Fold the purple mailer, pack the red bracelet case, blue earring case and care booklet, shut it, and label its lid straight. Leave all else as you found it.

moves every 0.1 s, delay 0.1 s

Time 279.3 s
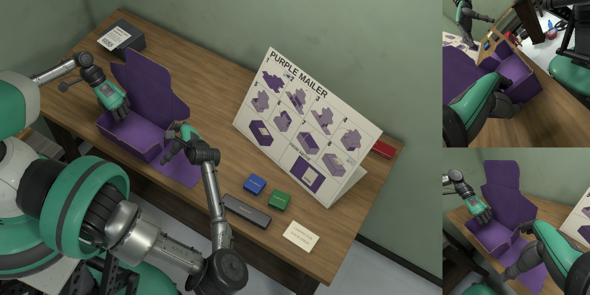C557 R459794444437577514522500598096t516486622i521608623m504608625r487611620l471609599e496749329 L407821487500600500424500565013t515468625i520438625m504440625r487443622l473442609e334759448

Rl500498502
Rl500500501 Lt500494499i500502500m500502499r501502499
L499500501t500490497i500504499m500503499
Lt501486496i500506499m500504499r501503499
L499501502i500506498m500504498
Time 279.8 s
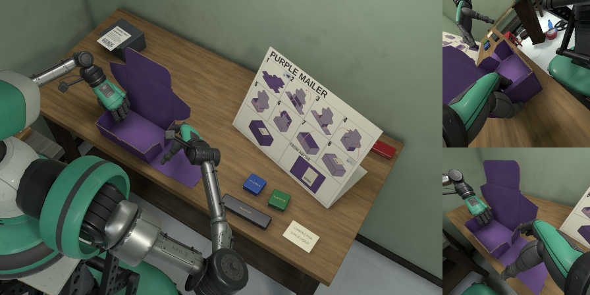C557 R459794444437577514522500598096t515488623i521606624m504607625r487607622l472604603e496749329 L407821487500600500424500565010t515465624i521439625m504441625r488443622l473442609e334759448

Lr500503499
L500501501t500490497i500506498m501504498r500503499l500501500
L499501501
Lr500503499
Lt501489496i500506498
Lt501487495i500508497m500504498r501504499
Lt501485494i499509497m500505498r501504498
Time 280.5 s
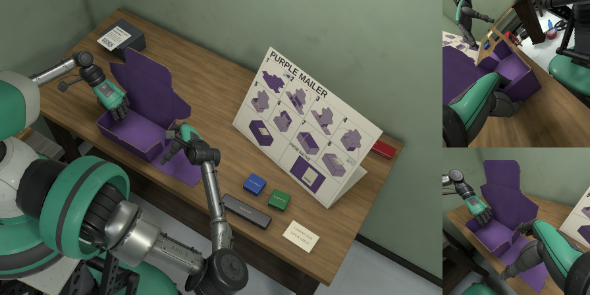C557 R459794444437577514522500598096t515488623i521606624m504607625r487607622l472603603e496749329 L407821487500600500424500565005t515462623i521441624m504442624r487445621l473443609e334759448

Lt501486495
L500500500
hold
hold
R498499503502495495500t500502501i500498501m500499501r500497500l500501500
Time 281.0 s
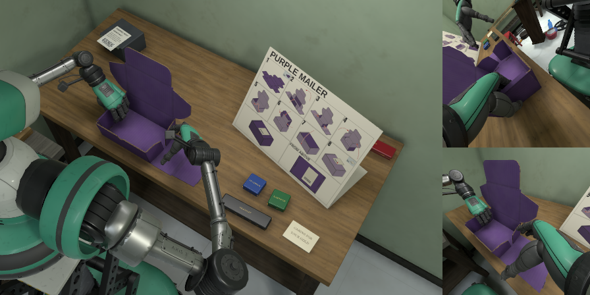C557 R459794444437577514522500598096t515488623i521606624m504607625r487607622l472603603e496749329 L407821487500600500424500565004t515462623i520442624m504443624r488445621l473443609e334759448

R496499505504490489500t500512503i500493502m500496501r500495500l500499501
R495499507506488487500t500504501i500496501m500495500
R495499506506487487500t500512503i500494502m500495500r500496500l500497502
R495500506505487487500t500498500i500499500m500500499r500498500
R496500506505488487500t500500499i500496500m500496500r500496500l500497501
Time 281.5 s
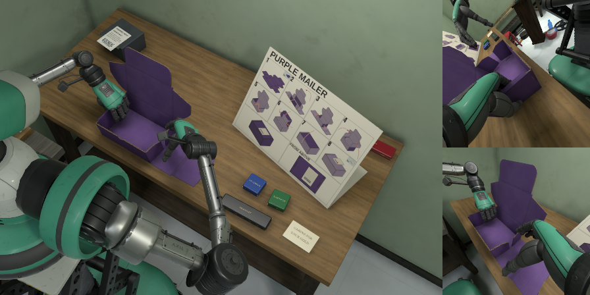C557 R458794446449586510504491599090t515496625i521600626m504601626r488601622l472600604e496750334 L407821487500600500424500565004t515462623i520442624m504443624r488445621l473443609e334759448

R495500506505488488500i500498499m500496500l500498501
R495500505505488487500t500501499i500498499m500495500r500495500
R495500505506488487500t500503500m500499500l500498501
R495500505506488487500t500512501i500494501m500496500r500495500l500495502
R495499506505488488500t500501500i500498500m500498500r500498500l500501500
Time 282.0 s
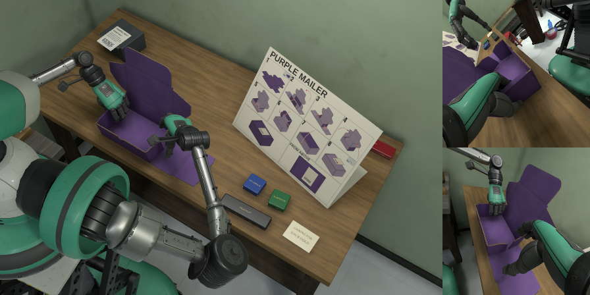C557 R456795449469595510479483596083t515498625i521596625m504597625r488595622l472597606e496752339 L407821487500600500424500565004t515462623i520442624m504443624r488445621l473443609e334759448

R495499506505488488500t500502500i500496500m500495500r500495500l500498501
R495500505505487487500t500501499m500495500l500496502
R495500505505487487500t500502500i500496500m500495500r500495500l500496501
R495501505506488487500t500503500i500496500m500495500l500496501
R495501504506488488500t500506500m500498500r500496500l500495501
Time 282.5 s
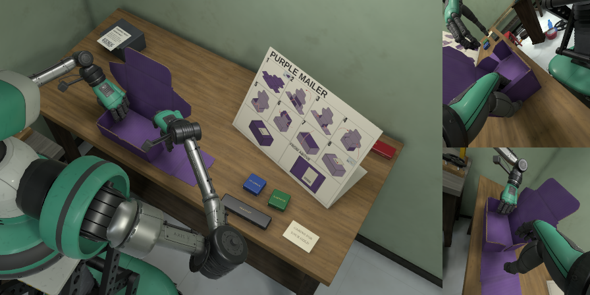C557 R454795452490598514453483587071t515504625i521590626m504590625r488589622l472592608e496753345 L407821487500600500424500565004t515462623i520442624m504443624r488445621l473443609e334759448

R495500504505488488500t501522498i500490500m500495499
R495501505505488487500t500501500i501496500m500496500r500496500l500495501
R495500505505488487500t499499500i501497500m500495500r500497500
R496501504505488487500t500507499i500496499r500495500l500495500
R496502505505488488500t501523496i499489499m500495499
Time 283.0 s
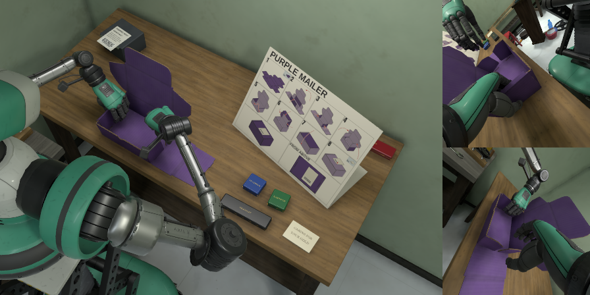C557 R452796455509597524432489572055t515512625i521582626m504584625r488583622l472585609e496754349 L407821487500600500424500565004t515462623i520442624m504443624r488445621l473443609e334759448

R496502506505487488500t500501500i500496500m500496500r500496500
R496503505505488488500t499493501m500496500r500496500l500497500
R497504505505489488500t500500501i500498500m500499500r500495500l500495500
R498505506505489489500t501516497i500491499m500498500
R499508507504490490500t500502500i500496500m500496500r500496500l500497500 Li500509497m500504499r500503499
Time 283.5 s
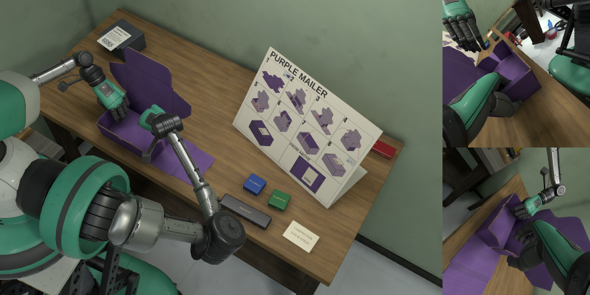C557 R451797458525590536416501555041t515520624i521575625m504578625r488577622l472579609e496754354 L407821487500600500424500565004t515462623i520442624m504443624r488445621l473443609e334759448

R501512508503493493500r500497500l500497500
R504515509502496496500t499494502i500500501m500496501r500496500l500495500
R506517509m500496500 Lt500492497i500506497m500502499
R506518509t500503500i500496500m500495500r500496500l500496500
R506518509i500498499m500499499 Li500506498
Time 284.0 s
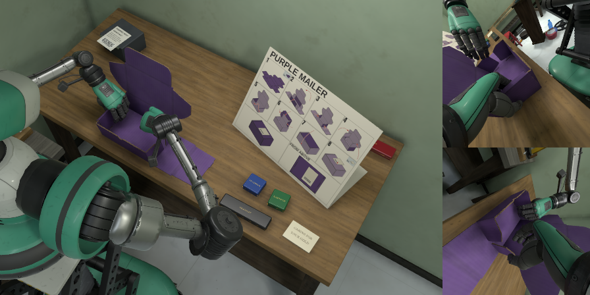C557 R452804463530585543411508545033t515524625i521570626m504572625r488571622l472572609e494756357 L407821487500600500424500565004t515462623i521442624m504443625r487445621l473443609e334759448

R506517509t501512497i500494498m500498499
R503510505t500501500i500499500m500498500
R501503501t500503499i500499500m500500501
R500500500t501510497i500495499m500497499
Rt500497501i500501501m500498501
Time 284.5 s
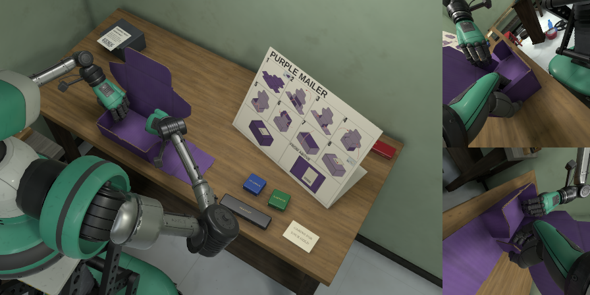C557 R455810466530585543411508545023t515530624i521566625m504569625r488568622l472570609e492757359 L407821487500600500424500565005t515462623i521442624m504443625r487445621l473443609e334759448

Rt499496502i500501501m500498501r500497500l500497500
Rt499496501m500501500
Rt501510498i500494499m500498499r500495500l500495500
Rt500502500i500497500m500495500
Rt501512496i500494498m500496499
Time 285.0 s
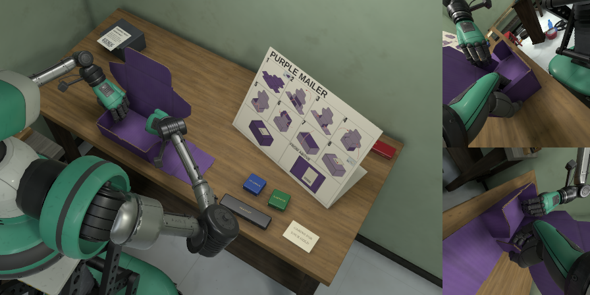C557 R455810466530585544411508545018t515533623i521564625m504567625r488565622l472566609e492757359 L407821487500600500424500565005t515462623i521442624m504443625r487445621l473443609e334759448

Rt503525489i499487495m500492497
Rt503528487i499485494m500492497r500498500l500498500
Rt504526486i499484493m500492497r500496500l500496500
Rt504526484i500480491m500494498
Rt504527484i500478491m500494498r500497500l501497500
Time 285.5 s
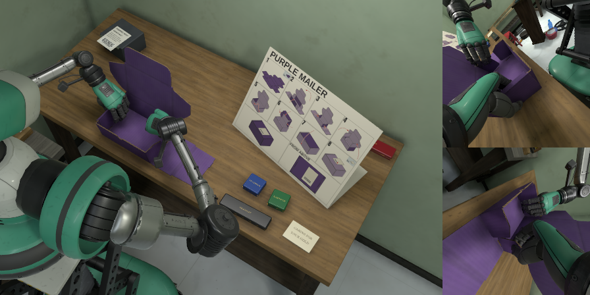C557 R455810466530585544411508545000t516546620i520559624m504557623r488560622l472562609e492757359 L407821487500600500424500565005t515462623i521442624m504443625r487445621l473443609e334759448

Rt503528483m500494498r500497500l501497500
Rt501529482i494477490m500494498r500497500l500497500
Ri500475489m501492497r500497500l500497500
Rt503529482i500474488
hold
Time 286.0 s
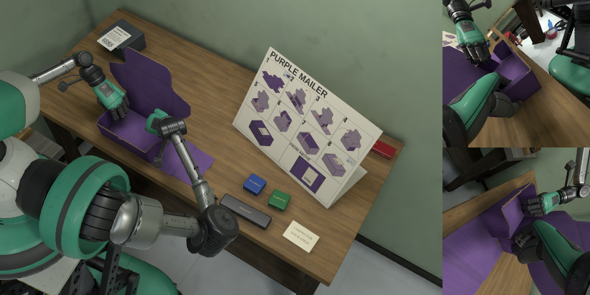C557 R454810467530585544411508545000t517546620i522559625m504556623r488556622l472557609e492757359 L407821487500600500424500565005t515463623i521442624m504443625r487445621l473443609e334759448

hold
R500502499502500498500
R499503498504500497500
R498503497504500496500 Lt500491498i500507498
R498504496504500496500m500491496r500499500l500499500
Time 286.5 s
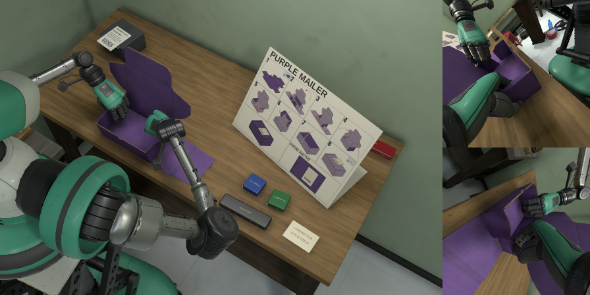C557 R454810466532582547411508546000t516546621i519558625m505556623r488555622l473556609e492758358 L407821487500600500424500565005t515463623i521442624m504443625r487445621l473443609e334759448

R497505496504500496500
R497505496504500497500 Lt500489496i499508497m500503499l500501500
R497506496504500497500 Lt500491497i499507497m500502500
R497506495504500496500
R497506496 Lm500502499
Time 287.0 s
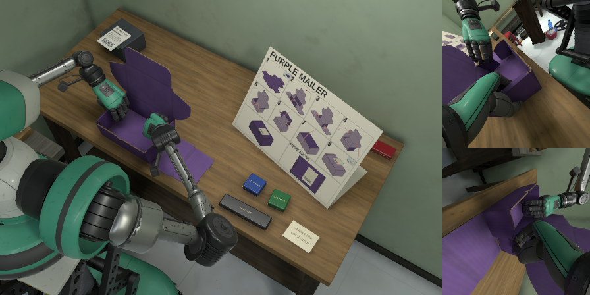C557 R453811465537576554412509546000t515546621i519558625m504556624r488554622l473555609e491759354 L407821487500600500424500565005t515463624i521442624m504443625r487445621l473444609e334759448

Lt500489497
Lt501490497
hold
Lt501488496i500507497
Lt500490497
Li500506498
hold
L500500499t500493498i499505499r500502499
Lt500498499i500502499m500501500r500501500
L500499499t501500500i500500499m500499500r500499500
L500499498t500501500i500499500l500499500
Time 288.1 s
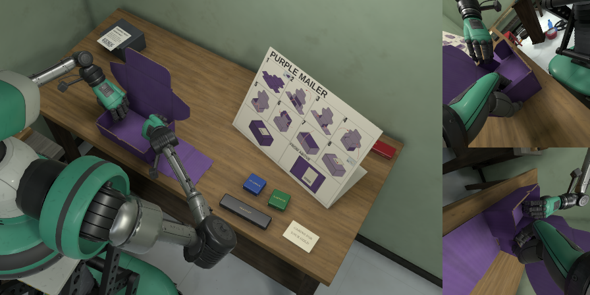C557 R453811465538575555412510547000t515546621i519558625m504556624r488554622l473555609e491760353 L407821487500600500424500565006t515464624i521442624m504443625r487445621l473444609e334759448

Lt500499500
Rt504529483i500474487 L500499499t500499500m500499500r500499500l500498500
L501499499t500502500i500497500m500496500r500496500l500496500
Lt500506499i500493500m500494500r500491500l500492500
Lt500506499i500491500l500492500
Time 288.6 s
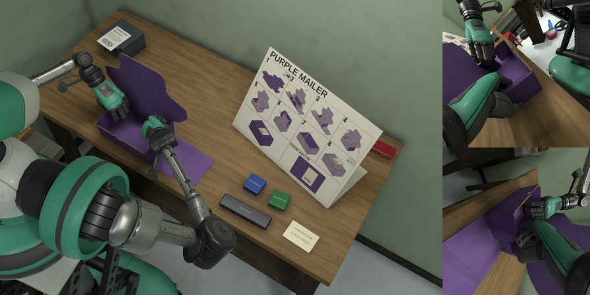C557 R452811464537575555412510547000t517546621i521558625m504555623r488554622l473555609e490760353 L407820486500600500424500565013t515467625i521438625m504439625r487441621l473440609e333759448

Li500492500l500494500
Lt500501500i500497500
Li500502500
Li500505500m501500500
hold
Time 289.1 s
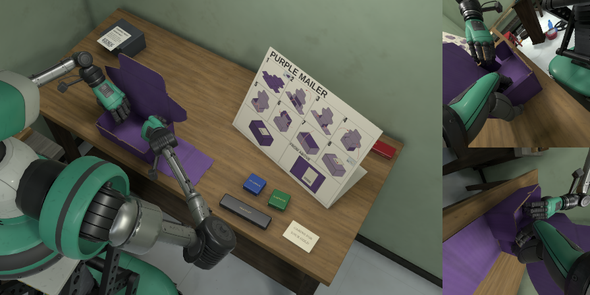C557 R452811464537575555412510547000t517546621i521558625m504555623r488554622l473555609e490760353 L407820486500600500424500565023t515472624i521432625m504435625r487435621l473433609e333759448

hold
Li500502500
hold
L500500501i500502500m499500500
hold
Li500503500
hold
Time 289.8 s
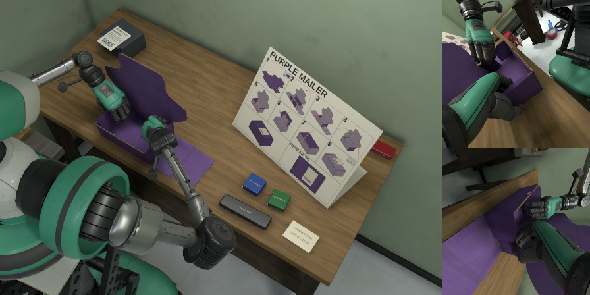C557 R452811464537575555412510547000t517546621i521558625m504555623r488554622l473555609e490760353 L407820486500600500424500565022t515472624i521434625m504435625r487435621l473433609e333759448

hold
Rt501529483 Li500502500
L500501501500501500500r500503500l499503500
L500501502500502500500t501496499i500503499m500501499r500506500l499506500
L499501502500502500500t501492498i500505498m500502499
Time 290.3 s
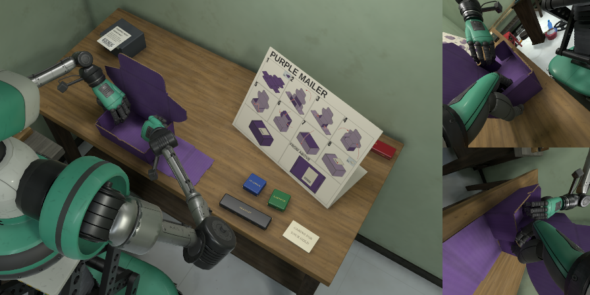C557 R452811464538575555412510547000t517545621i521558625m504555623r488554622l473555609e490760353 L407820486500600500424500565021t515471624i521436626m504435625r487436622l472434609e333759448

L499501502500502500500t501490498i500506498m500503499
L499501501500503500500t500495499i500504499m500501500
L499501501500503500500
L499501501500503500500t500497499i499504499m500501500r500501500l500501500
L499501502500503500500i499505499
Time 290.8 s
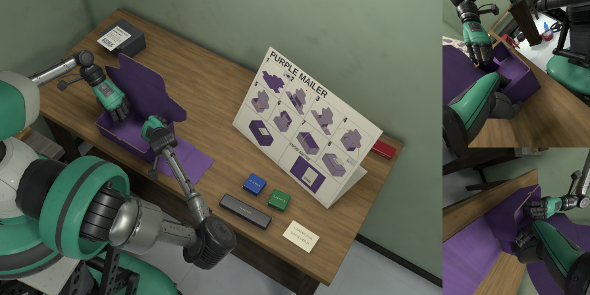C557 R453811464538575555412510547000t516545621i521558625m504555623r488554622l473555609e490760353 L406821487500600500427500569011t515464622i521438625m504437624r487441621l472439609e335759449

Lr500501500
Lt500497500i500505499m500501500r500501500l500501500
hold
Li500506498m500501500r500501500l500501500
Lt500496499m500502500r500502500l500501500
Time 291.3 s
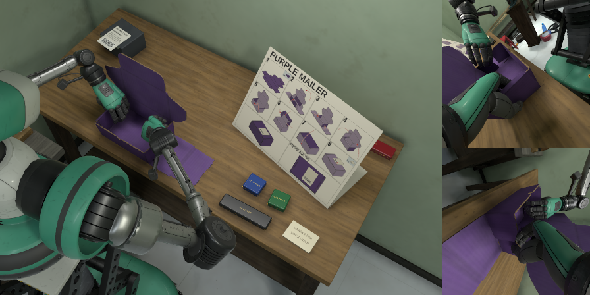C557 R453811464538575555412510547000t516545621i521558625m504555623r488554622l473555609e490760353 L406821487500600500429500570009t516463623i521439625m504439624r487442621l472440609e335758449

hold
Lt500495499i500506499l500501500
Li500507499l500501500
Lm500501500r500501500l500502500
Lt500494498i500508498m500502500r500502500
Ll500502500
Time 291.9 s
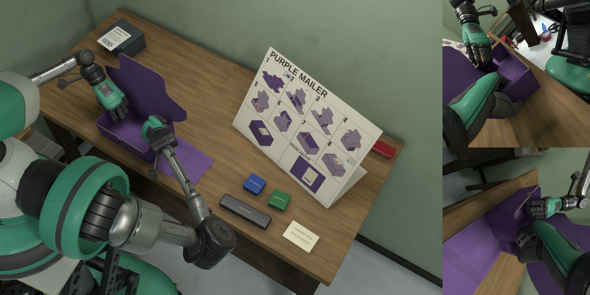C557 R453811464538575555412510547000t516545621i521558625m504555623r488554622l473555609e490760353 L406821487500600500429500570006t515462623i521440626m504441624r487444621l472443609e335758449

hold
Li499508498m500502500
Rt500515493i499486495m500496498
Rt501500500i500499500m500499500 Lt500493498r500501500
R501502501t500499500i500501500m500501500r500501500l500501500
R501501501t500499500i500502500m500502500r500502500l500502500
R501501501500500500500l500502500
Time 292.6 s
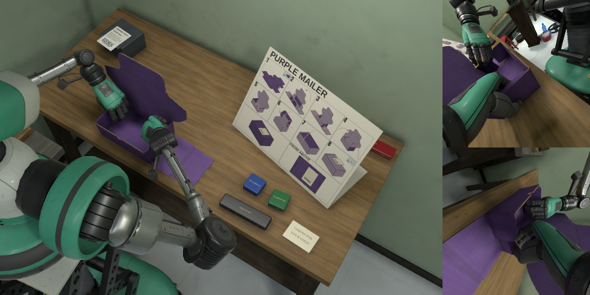C557 R453812464538575555412510547000t517543622i521559625m504557624r488554622l473556609e490760353 L406821487500600500429500570005t515462623i521441626m504443625r487446622l472444609e335758449

hold
Rt500497500i500503500m500503500r500504500l500503500
Rr500503500l500503500
R500499501t500496500m500501500r500503500l500503500
Rt499494501i500499500m500501501r500505500l500506500
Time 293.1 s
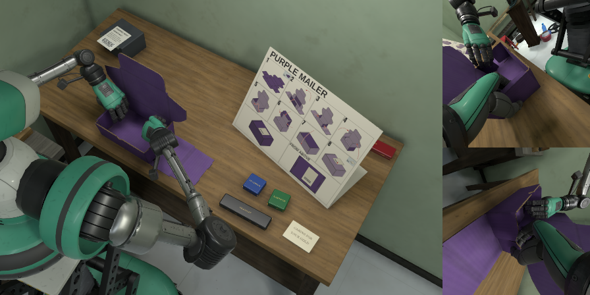C557 R453812464538575555412510547006t517540622i521563625m504560624r488559622l473560609e490760353 L406821487500600500429500570005t515462623i521441626m504443625r487446622l472444609e335758449

Rt499491502i500502500m500504501r500507500l500508500
R500499500t499491502m500505501
hold
hold
hold
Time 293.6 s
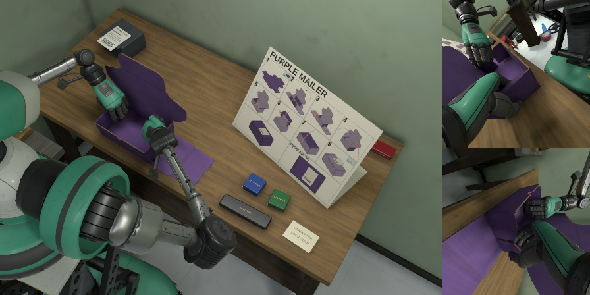C557 R453811465538575555412510547021t515529624i521565625m504565625r488566622l473568609e491760353 L406821487500600500429500570005t515462623i521441626m504443625r487446622l472444609e335758449

Rt500499500
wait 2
R496492495t500498500i500501500m500501500r500501500
R492484489i500502500m500502500r500502500l500501500
R490481486
R491482486499501501500t500498500i500502500m500502500r500502500l500502500
R490485486495501504500
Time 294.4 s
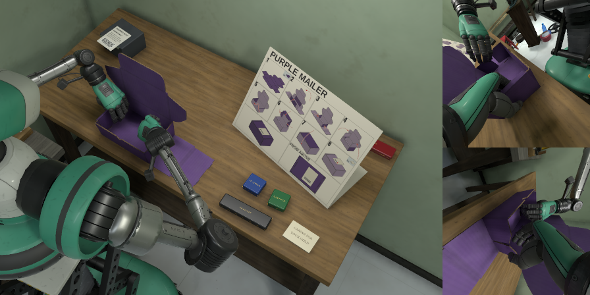C557 R450806461538575555412510546025t515527624i521567625m504567625r488568622l473569609e492759350 L406821487500600500429500570005t515462623i521441626m504443625r487446622l472444609e335758449

R490488485490502508500t500498500i499502500m500502500l500502500
R492491486488503510500
R493494487487503511500
R495499489488503510500
R497505493490503509500
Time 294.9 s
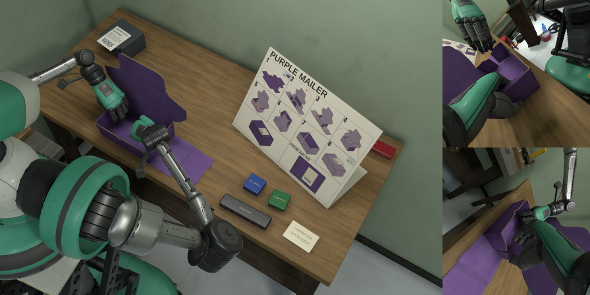C557 R445801452528587540413506548029t515525624i521569625m504569625r488569622l473571609e494756350 L406821487500600500429500570005t515462623i521441626m504443625r487446622l472444609e335758449

R500512499494502505500t500505500i500497500m500499500
R503517504t500501500i500498500m500498500r500499500l500499500
R504519507t501507499i500496499
R504518506t500499500i501500500 Li500508497m501500500
R503511504
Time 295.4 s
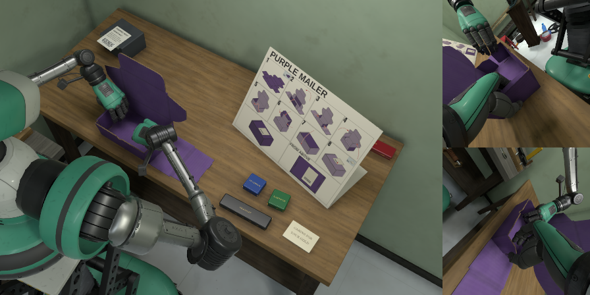C557 R445807452522593531414503551024t515528624i521566625m504567625r488568622l472571609e493757351 L406821487500600500429500570005t515462623i521441626m504443625r487446622l472444609e335758449

hold
Ri500501500
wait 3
Rr500497500l500497500
Rt501510498i499495499m500498499
Rt500501500i500499500m500498500
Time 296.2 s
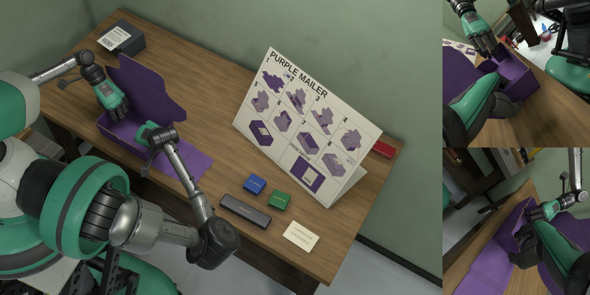C557 R446810453522592531414503551026t515527624i521568625m504567625r488567622l472570609e492758352 L406821487500600500429500570005t515462623i521441625m505443625r487446622l472444609e335758449

Rt501507499i500497500m500498500
R500500500t502519493i500490497m500494498
Rt500501500i500499500m500499500
Rt500506499i500496499m500497500r500498500l500497500 Lt501493498r500499500
Rt501514494i499491497m500495499r500497500l500496500
